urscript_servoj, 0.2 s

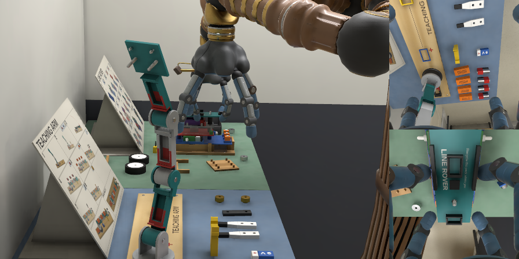R joints -41 99 111 130 -83 -68 44, 497 -355 130, 0 0 -100, -67 -74 0, 95, tips 0 -57 179, 57 0 179, 0 57 179, -57 0 179. L joints 75 88 -81 135 95 -98 99, 480 333 287, 0 0 -100, -78 -63 0, 195, tips 0 110 179, 110 0 179, 0 -110 179, -110 0 179. Torso joints 390. Base. Camera 506 1751 652, 2 -96 -27, -100 -2 2
servoj([-0.7202, 1.7316, 1.9428, 2.2692, -1.4464, -1.1816, 0.7623]) # right
rq_move(131) # right
set_thumb([0.000, -0.057, 0.179]) # right
set_index([0.057, 0.000, 0.179]) # right
set_middle([0.000, 0.057, 0.179]) # right
set_ring([-0.057, 0.000, 0.179]) # right
servoj([1.3150, 1.5443, -1.4063, 2.3539, 1.6653, -1.7020, 1.7204]) # left
rq_move(0) # left
set_thumb([0.000, 0.110, 0.179]) # left
set_index([0.110, 0.000, 0.179]) # left
set_middle([0.000, -0.110, 0.179]) # left
set_ring([-0.110, 0.000, 0.179]) # left
set_torso([0.390])
set_base([0.000, 0.000, 0.0000])

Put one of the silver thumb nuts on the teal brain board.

servoj([-0.7195, 1.7486, 1.9339, 2.2741, -1.4643, -1.1780, 0.7623]) # right
servoj([1.3151, 1.5447, -1.4053, 2.3541, 1.6663, -1.7023, 1.7206]) # left
set_base([0.000, 0.000, -0.0002])
